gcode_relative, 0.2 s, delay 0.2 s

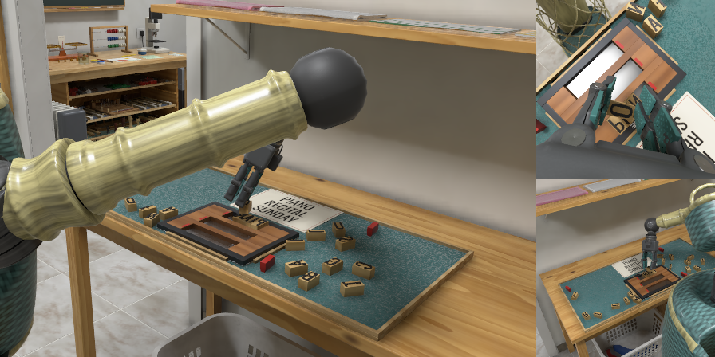R 663 -108 101, -32 29 -90, 82 57 -11, 41. Camera -206 -1054 601, 67 66 -34, 71 -70 4

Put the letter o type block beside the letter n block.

G91 G1 X6.6 Y17.3 Z-8.1 A-0.3 B0.3 C-9.1 S31.0
